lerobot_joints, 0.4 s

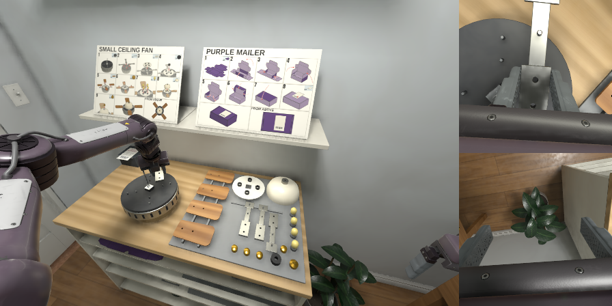R joints 145 61 -145 110 -79 20 129, 434 -358 1055, 0 0 -100, 0 100 0, 110. L joints 104 55 -121 63 -62 0 -41, 614 523 973, 27 22 -94, 63 -78 0, 35. Torso joints 764. Base. Head 19 34. Camera 140 28 1493, 78 26 -56, 32 -95 0
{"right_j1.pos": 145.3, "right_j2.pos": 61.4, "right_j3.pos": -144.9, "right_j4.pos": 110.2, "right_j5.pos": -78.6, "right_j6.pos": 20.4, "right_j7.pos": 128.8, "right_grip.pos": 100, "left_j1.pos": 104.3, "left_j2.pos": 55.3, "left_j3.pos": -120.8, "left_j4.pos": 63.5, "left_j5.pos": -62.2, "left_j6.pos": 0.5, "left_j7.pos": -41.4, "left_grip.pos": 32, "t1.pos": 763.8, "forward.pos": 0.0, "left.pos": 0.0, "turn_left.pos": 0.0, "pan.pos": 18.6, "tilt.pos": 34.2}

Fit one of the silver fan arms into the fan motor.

{"right_j1.pos": 145.3, "right_j2.pos": 61.4, "right_j3.pos": -144.9, "right_j4.pos": 110.2, "right_j5.pos": -78.6, "right_j6.pos": 20.4, "right_j7.pos": 128.9, "right_grip.pos": 100, "left_j1.pos": 100.4, "left_j2.pos": 52.4, "left_j3.pos": -121.9, "left_j4.pos": 48.8, "left_j5.pos": -59.0, "left_j6.pos": 7.6, "left_j7.pos": -50.0, "left_grip.pos": 1, "t1.pos": 763.8, "forward.pos": 0.0, "left.pos": 0.0, "turn_left.pos": 0.0, "pan.pos": 18.6, "tilt.pos": 34.2}
